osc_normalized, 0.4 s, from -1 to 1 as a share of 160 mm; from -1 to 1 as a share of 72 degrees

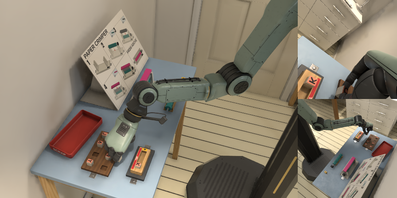R 451 497 74, 23 -1 -97, 0 100 -1, 3, tips 19 39 148, 22 70 150, 8 54 76, -13 52 68. Camera 50 1020 992, 34 -63 -69, -87 -50 3

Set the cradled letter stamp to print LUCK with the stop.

[-0.090, -0.096, -0.006, 0.000, 0.003, 0.394, 1.00, 0.000, 0.000, 0.000, 0.000, 0.000, 0.000, 0.000, 0.000, 0.000, 0.000, 0.000, 0.000]
